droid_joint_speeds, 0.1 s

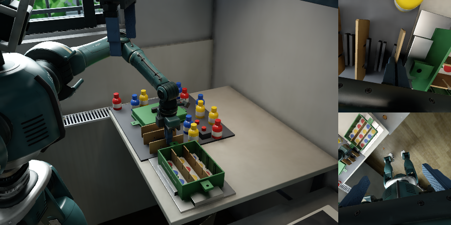R joints 158 6 -118 67 -23 106 -127, 351 -25 1410, 0 0 -100, 0 -100 0, 110. L joints 96 70 -119 112 83 -68 -106, 389 346 910, 0 0 -100, 53 -85 0, 2. Torso joints 456. Base. Camera 529 -637 1597, -12 86 -49, 99 13 -1

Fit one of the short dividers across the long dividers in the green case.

[0.00, 0.00, 0.00, 0.00, 0.00, 0.00, 0.00, 0.00, 0.04, 0.03, 0.02, 0.03, 0.02, -0.05, -0.01, 1.00, 0.000, 0.000, 0.000, 0.00]
